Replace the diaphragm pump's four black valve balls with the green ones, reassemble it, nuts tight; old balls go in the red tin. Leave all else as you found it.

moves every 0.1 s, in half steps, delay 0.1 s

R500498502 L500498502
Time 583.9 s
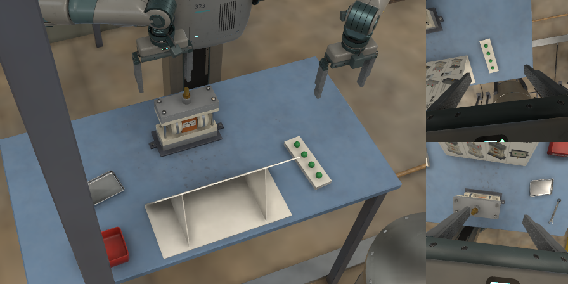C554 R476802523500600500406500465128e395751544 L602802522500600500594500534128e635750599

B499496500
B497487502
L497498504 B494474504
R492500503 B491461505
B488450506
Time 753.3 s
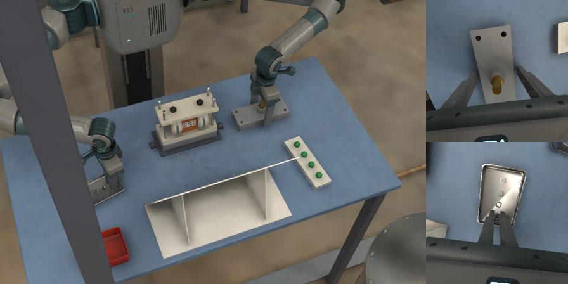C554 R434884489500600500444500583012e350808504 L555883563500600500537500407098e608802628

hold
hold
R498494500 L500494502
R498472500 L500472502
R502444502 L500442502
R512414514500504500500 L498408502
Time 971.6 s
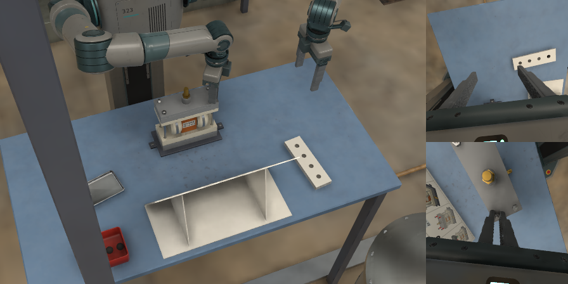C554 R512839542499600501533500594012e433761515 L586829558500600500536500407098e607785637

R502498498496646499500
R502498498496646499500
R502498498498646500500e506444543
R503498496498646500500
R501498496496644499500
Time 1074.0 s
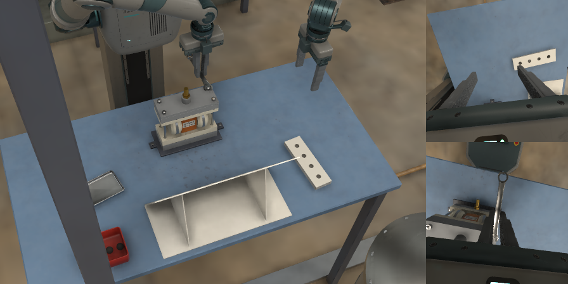C554 R502839568499600500592501540013e432731540 L586829558500600500536500407098e607785637

R525498508498548498500
R525498506498548498500
R528496504498550498500
R528496502500550498500
R528496500498550498500
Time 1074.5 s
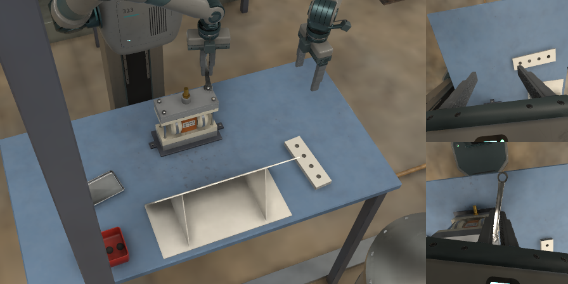C554 R507839569499600500600501508013e437729547 L586829558500600500536500407098e607785637

R527496498498550498500
R527496496498550498500
R527496494499550496500
R527496492499552496500
R528496490498552498500
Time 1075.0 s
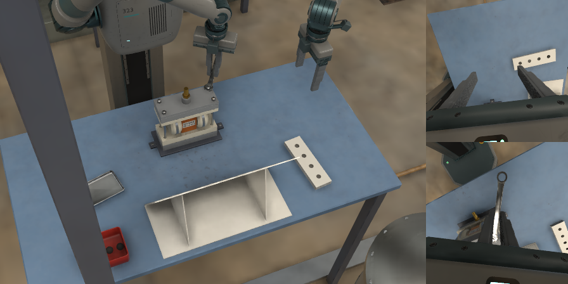C554 R513839569499600501597501476013e441727552 L586829558500600500536500407098e607785637

R528496488498552498500
R526496486498552498500
R525496483498550498500
R520496487497538495500
hold
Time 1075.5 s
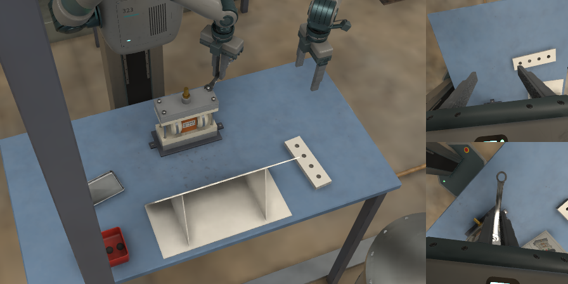C554 R517839567499600501585502447013e445727557 L586829558500600500536500407098e607785637

hold
hold
R505496497498506498500
hold
hold
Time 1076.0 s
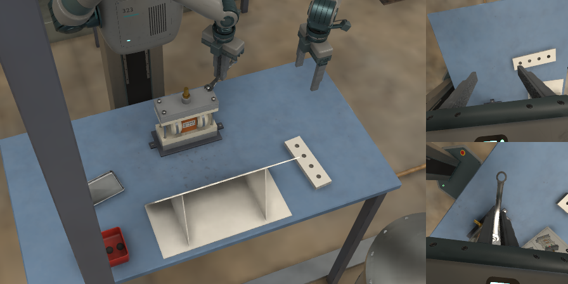C554 R518839566499600501582501442013e446727559 L586829558500600500536500407098e607785637

hold
R498496500498496498500
R495496505498486498500
R502496512498486498500
R509498520
R519498525
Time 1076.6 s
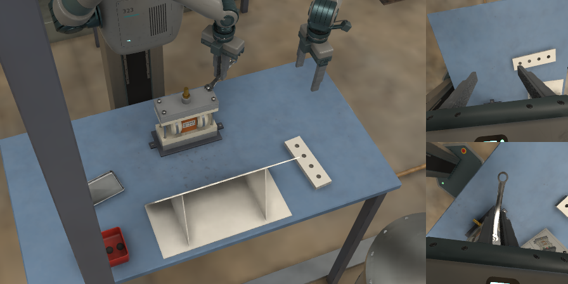C554 R518839567499600500584501446013e446726559 L586829558500600500536500407098e607785637

R522496531500492498500e519514497
R495498532500474498500e501516476
R467498532500452500500e481512461
R446498527500434498500
R438496521502426500500
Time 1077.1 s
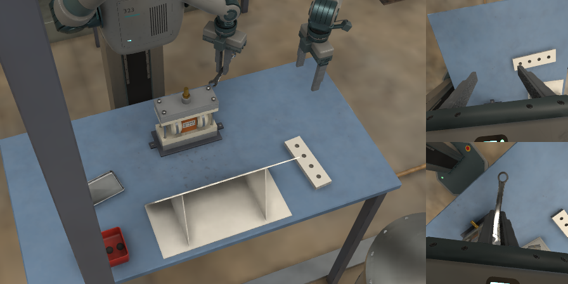C554 R519839573500600500592500461013e447728558 L587829558499600500536500407098e607785637

R439498516502424500500
R440498512500424502500
R441498504500426500500
R440498497500426500500
R439498489500426500500
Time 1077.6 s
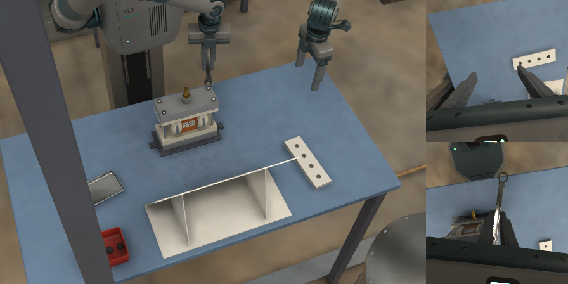C554 R507839575500600500599500513013e439729548 L586829558500600500536500407098e607785637

R443498486500428500500
R460498484500448500500
R478498485
hold
R497498495500498502500
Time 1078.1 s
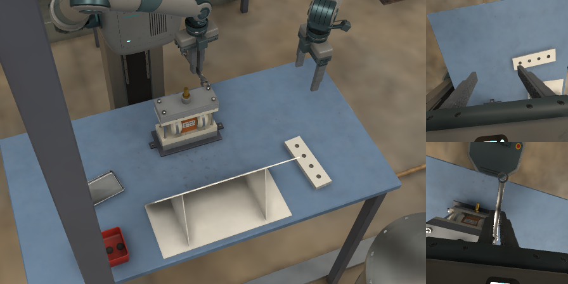C554 R498839572501600500587499550013e430733537 L586829558500600500536500407098e607785637

hold
hold
hold
R500498500
R504498499
R507498495
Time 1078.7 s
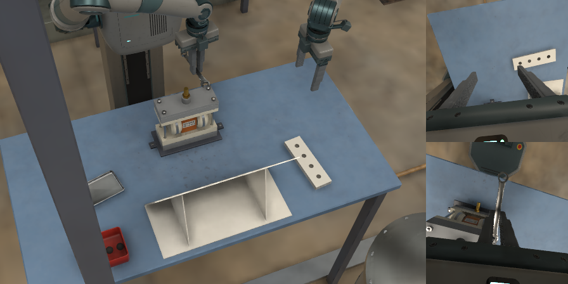C554 R498839571500600500587500550013e430733537 L586829558500600500536500407098e607785637

R509498493
R505498491
R501498490
hold
hold
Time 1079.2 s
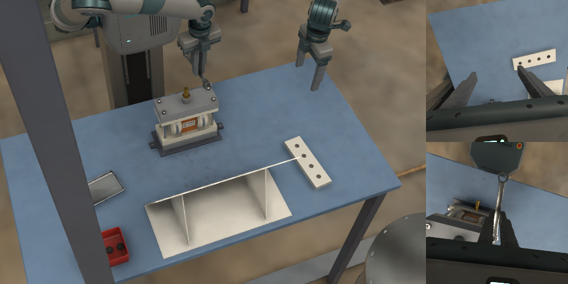C554 R500839570500600500587500550013e431734536 L586829558500600500536500407098e607785637

hold
hold
R499498494
R500498488
hold
R499498494500502500500
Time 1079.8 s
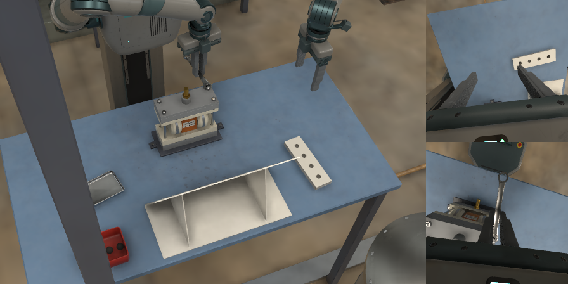C554 R500839568500600500587500550013e431734536 L586829558500600500536500407098e607785637

R506498503500516500500
R515498508500532500500
R523498511498544500500
R527498512498550498500
R533498511501556496500
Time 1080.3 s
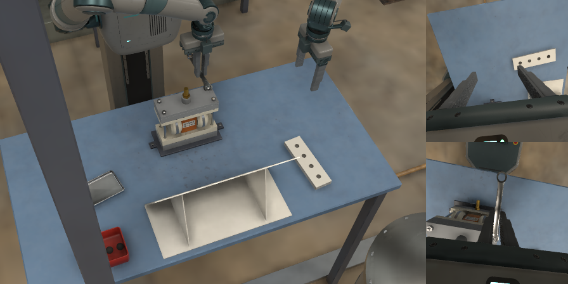C554 R502839568499600500593501537013e433734538 L586829558500600500536500407098e607785637

R535498509501560496500
R535498507501560496500
R538498503499560496500
R538498501499560496500
R538498499499560494500
